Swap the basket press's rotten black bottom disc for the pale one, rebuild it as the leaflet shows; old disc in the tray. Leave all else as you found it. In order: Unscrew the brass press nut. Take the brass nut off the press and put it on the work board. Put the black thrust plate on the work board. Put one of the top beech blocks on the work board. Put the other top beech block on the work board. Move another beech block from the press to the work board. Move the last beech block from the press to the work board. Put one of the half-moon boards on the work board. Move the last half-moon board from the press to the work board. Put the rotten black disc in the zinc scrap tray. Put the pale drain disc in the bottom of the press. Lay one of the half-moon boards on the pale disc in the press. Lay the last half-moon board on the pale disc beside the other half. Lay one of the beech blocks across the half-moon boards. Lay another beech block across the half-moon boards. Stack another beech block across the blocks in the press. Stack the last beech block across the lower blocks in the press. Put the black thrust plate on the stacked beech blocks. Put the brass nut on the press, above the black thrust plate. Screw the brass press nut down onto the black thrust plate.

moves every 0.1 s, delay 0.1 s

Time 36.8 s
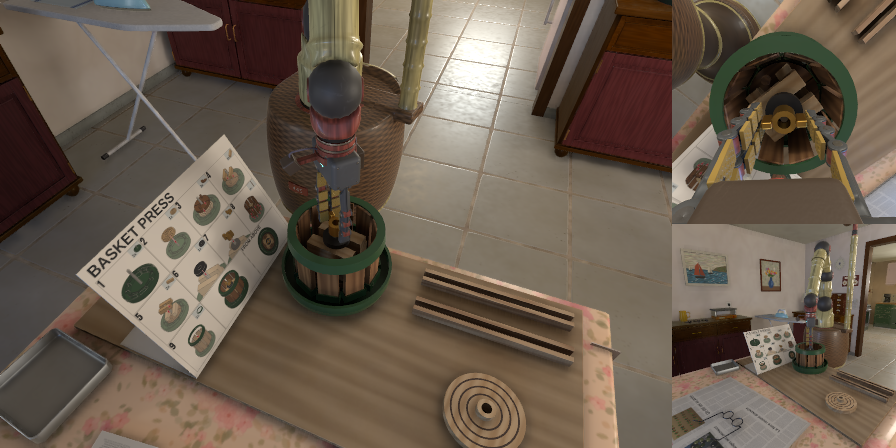C544 R498636391501600500551500414055e496484455

R499495501500448499500
R499495501499457500500
R499495501499474500500
hold
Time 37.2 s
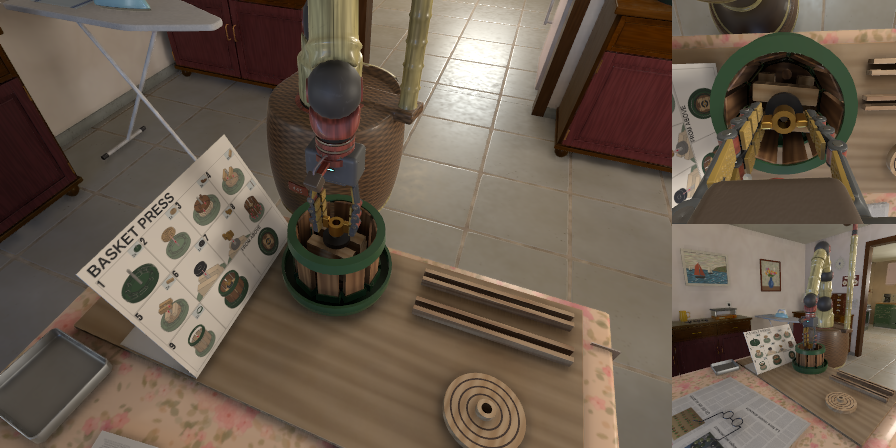C544 R498636391501600501597500474055e496484455

hold
hold
R500495501500500500510
hold
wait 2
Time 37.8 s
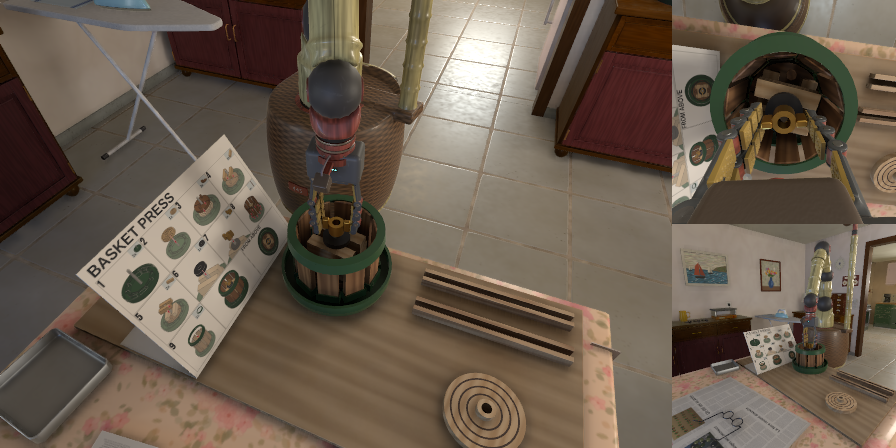C544 R498636391501600501598500478055e496484455

hold
hold
R499500501500509500500
R499499501500524500500
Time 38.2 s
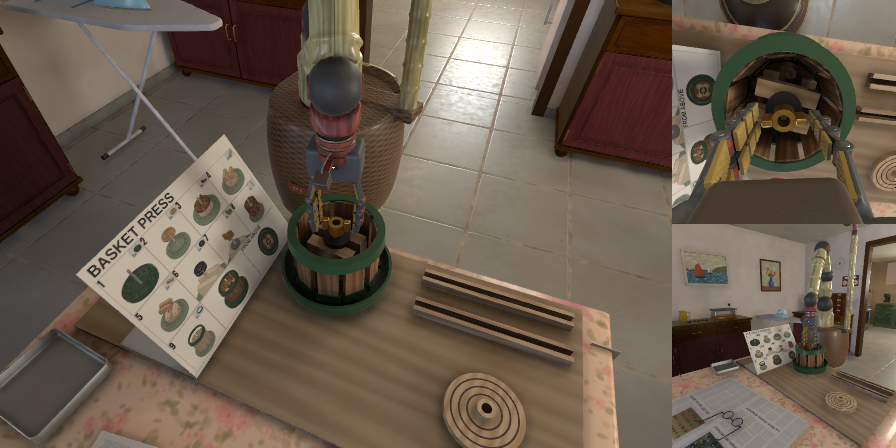C544 R498635390501600501597500477065e496483455

R499499502500539501500
R500499502500550501500
R500499502500557501500
R500499502500559501500
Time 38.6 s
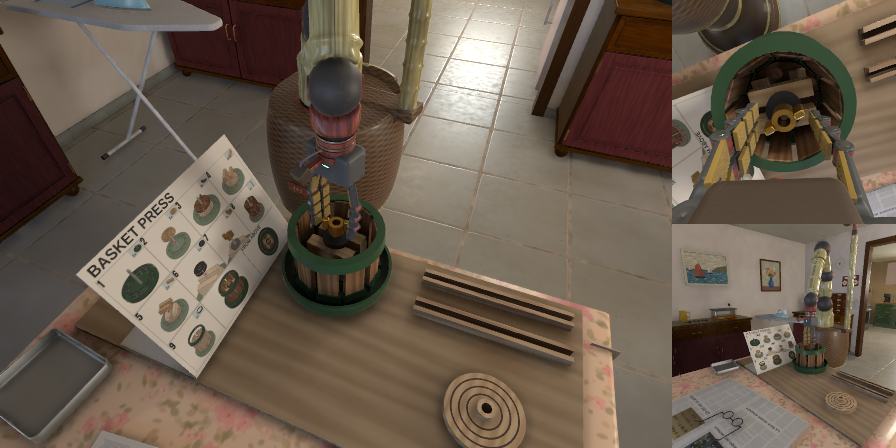C544 R498635390500600500562500421065e496484455

R500499502500560501500
R500499501500560501500
R499498501500560500500
R499498501500559500500
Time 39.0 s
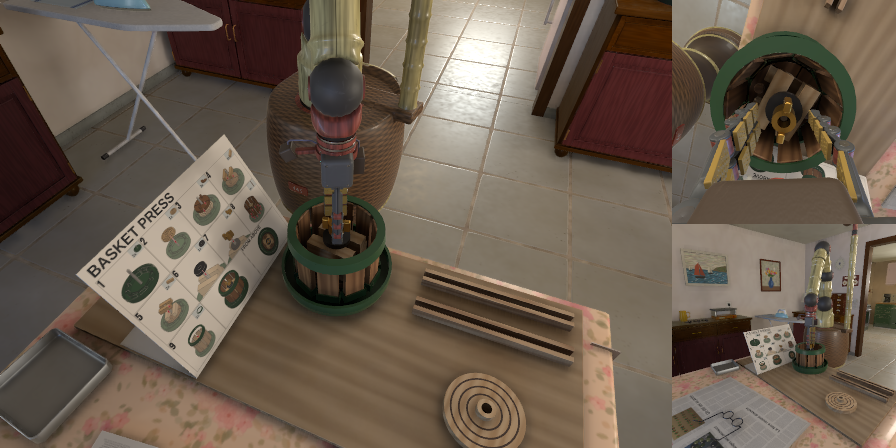C544 R498635391500600500493500400065e496484455

R499499502500559501500
R500499502501559501500
R500499502500559501500
R500498501500559501500
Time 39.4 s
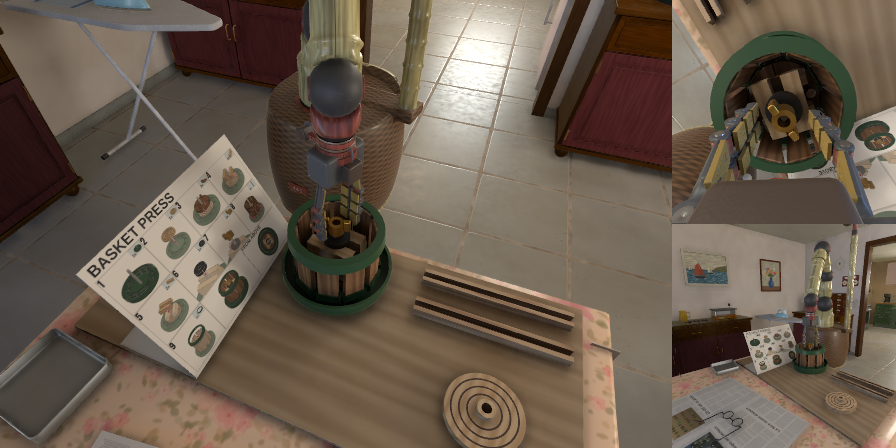C544 R498635391500600501422501437065e496484455

R500499501500559501500
R500499501500560500500
R499499501500560500500
R499498502500560500500
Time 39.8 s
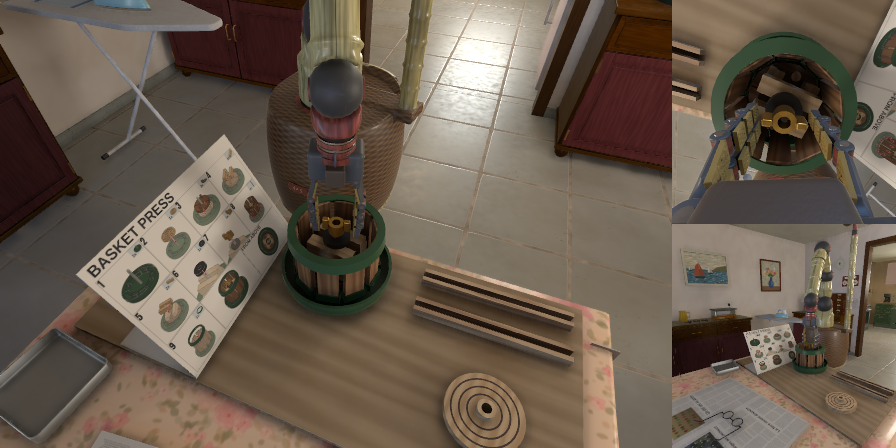C544 R498636390500600501403500526065e496484455

R500498502500559501473
R500499502500559501500
R500499501500559501500
R499499501500560500500
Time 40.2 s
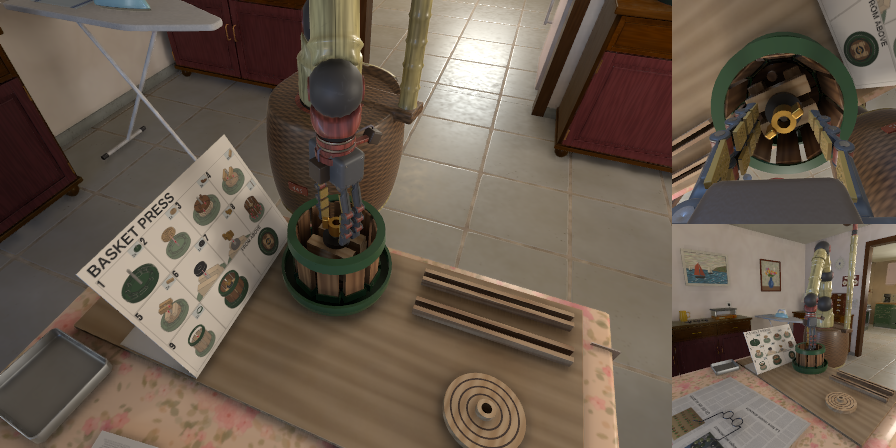C544 R498636391500600500445500583065e496484455

R500498501500555500500
R500498502500548501500
R500498502500534501500
R500499502500517500500
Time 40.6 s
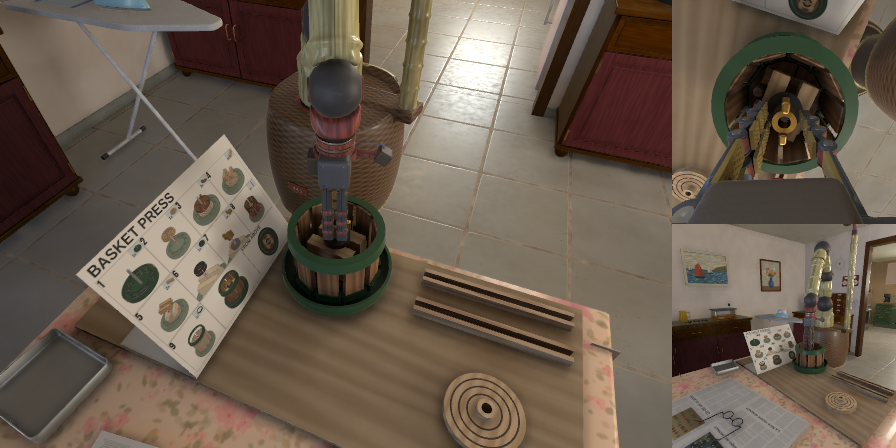C544 R498636391500600500514500599038e496484455

hold
hold
R499498501500500500482
hold
hold
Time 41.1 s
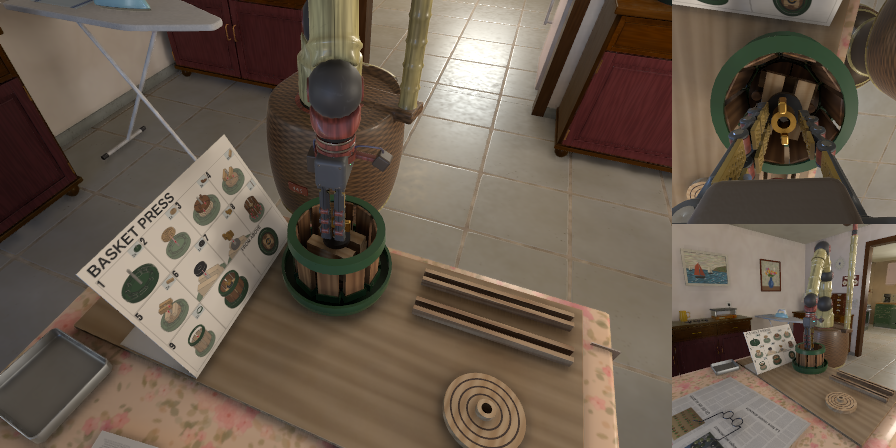C544 R498636391501600501523499597038e496484455

hold
hold
hold
hold
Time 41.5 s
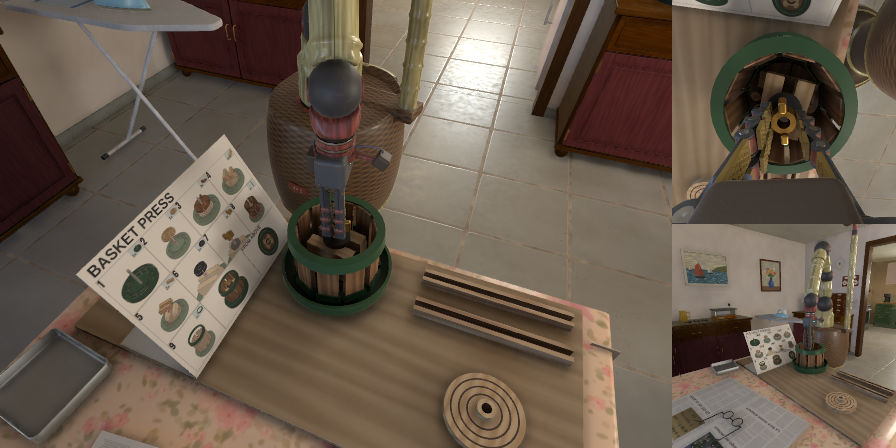C544 R498636391500600501523499597029e496484454

hold
hold
hold
R500498501500484500500
R500498501500467500500
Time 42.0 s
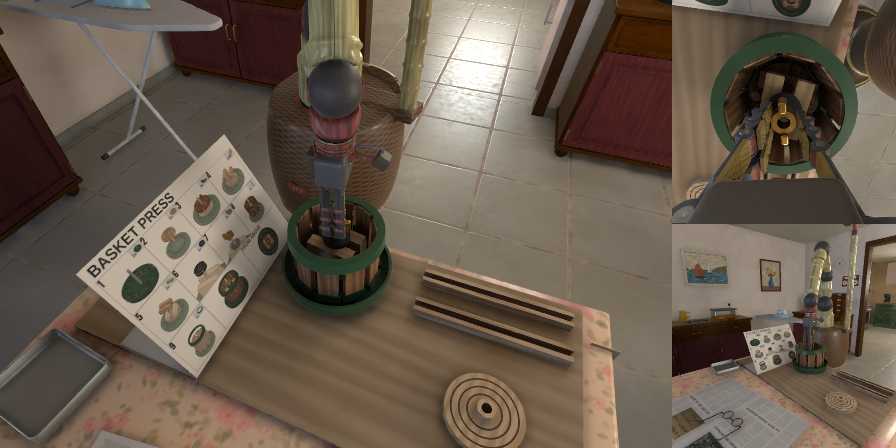C544 R498636391500600501523499597029e496484454

R500498501499453499500
R500498501500446499500
R500498501500441499500
R500497501500440499500
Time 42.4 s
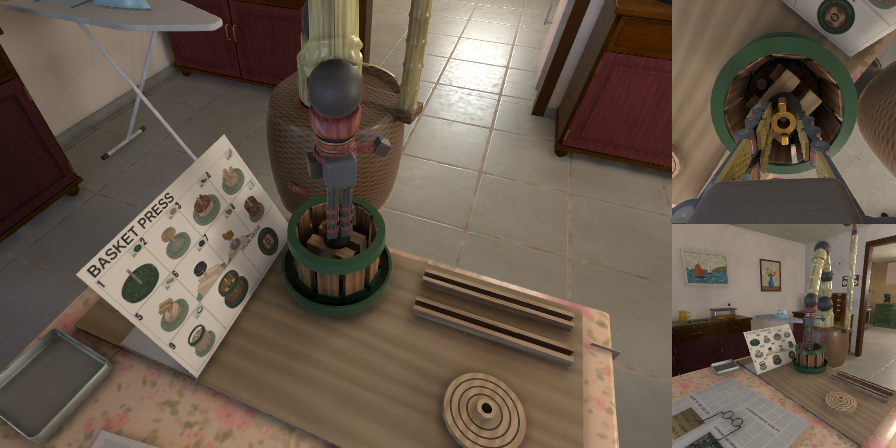C544 R498636391500600501456499590029e496484455

R500497501500441499500
R500497501500441499500
R500497501500440499500
R500497501500440499500
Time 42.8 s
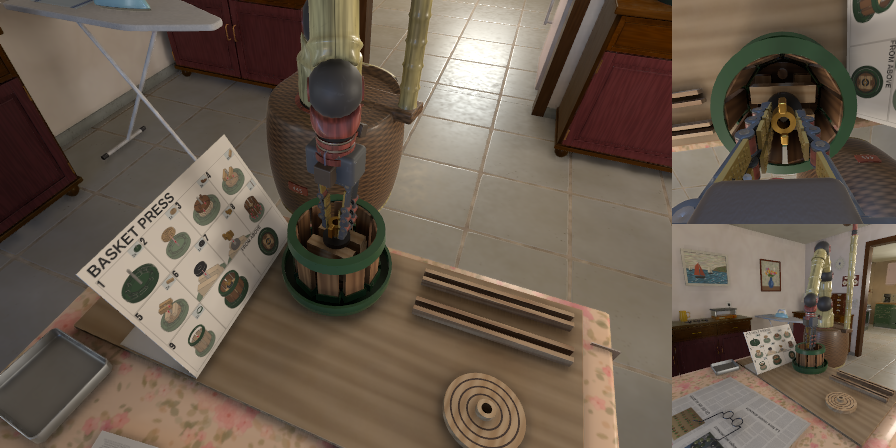C544 R498635391500600501408500538029e496484455

R500497502499440499500
R500497502499441499500
R499497502500441499500
R499497501500440499500
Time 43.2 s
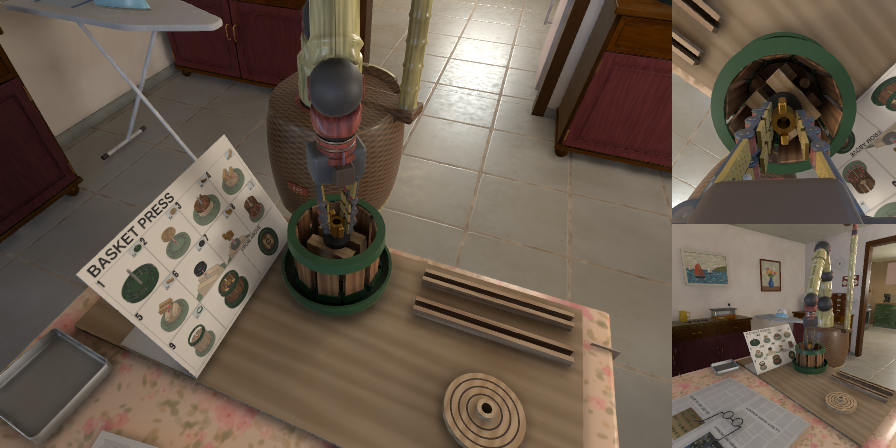C544 R498635391500600500410500457029e496484455

R500498501500440499500
R500498501499441499500
R500497502499441499500
R499497502499440499500
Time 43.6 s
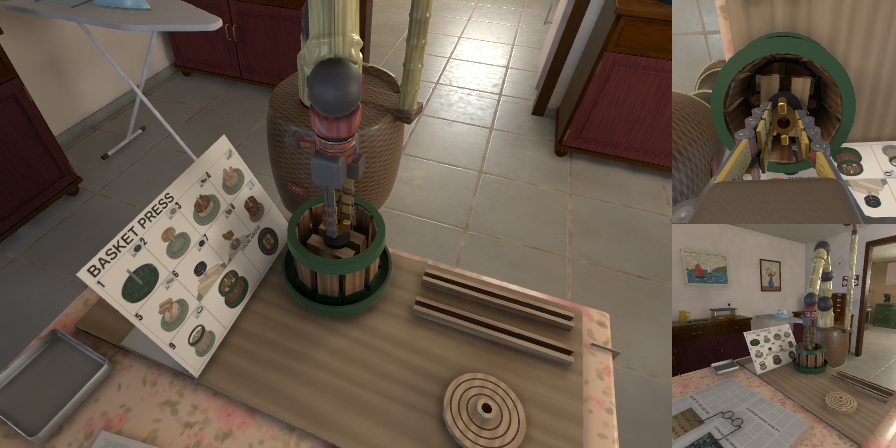C544 R498635390500600501470501405029e496484455

R499497502500440500500
R500497501500440500500
R500497501500441499500
R500497501499442499500
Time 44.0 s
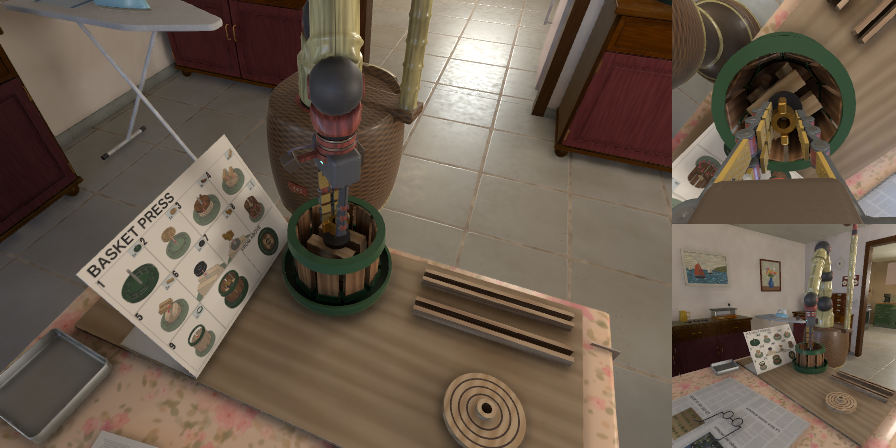C544 R498635391500600501551501414029e496483456

R499498502499448499500
R499498502500457499500
R500497501500475499500
R500497501500490500500
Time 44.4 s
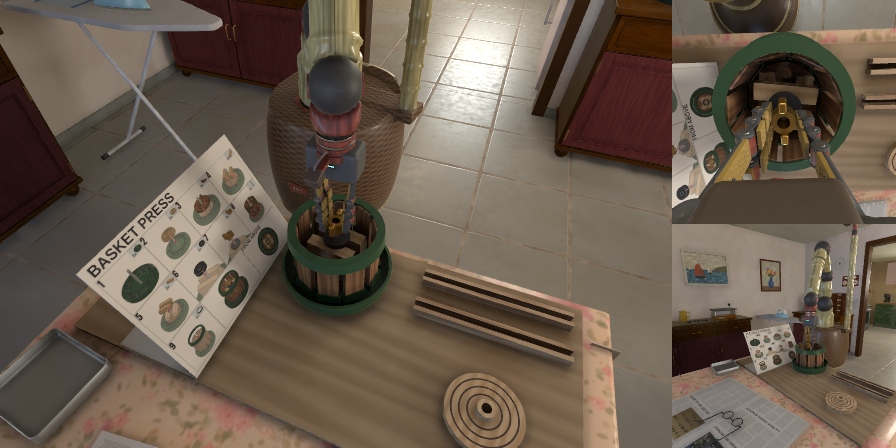C544 R498634391501600501595500469029e496483456

hold
hold
hold
R499492501
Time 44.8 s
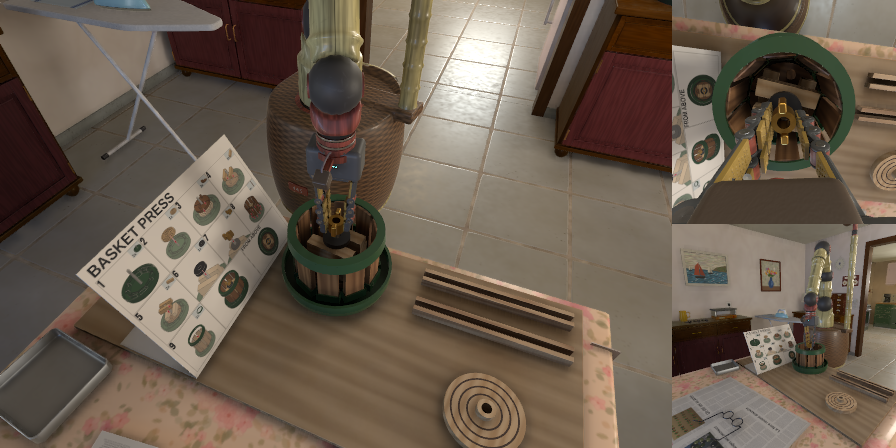C544 R498634391500600501597500478029e496483456

R499484500
R500473496500502500500
R501469489500506500500
R502477473500514500500
